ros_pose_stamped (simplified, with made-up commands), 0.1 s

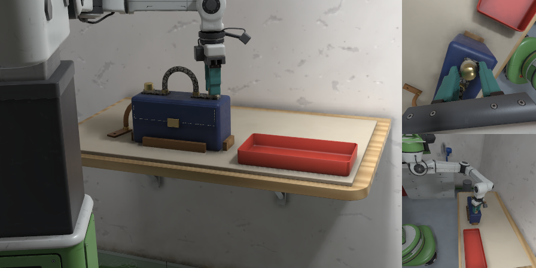R 651 -339 175, 0 0 -100, -99 -15 0, 38. Base. Camera -962 -239 595, 95 -4 -32, -5 -100 -3
pose: {position: {x: 0.6513, y: -0.3386, z: 0.1752}, orientation: {x: 0.758, y: -0.653, z: 0.000, w: 0.001}}
gripper: {position: 0.0377}
base: {forward: 0.0000, left: 0.0000, turn_left: 0.000}

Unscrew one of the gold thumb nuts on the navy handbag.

pose: {position: {x: 0.6505, y: -0.3388, z: 0.1727}, orientation: {x: 0.758, y: -0.652, z: 0.001, w: 0.001}}
gripper: {position: 0.0000}
base: {forward: 0.0002, left: -0.0003, turn_left: 0.001}
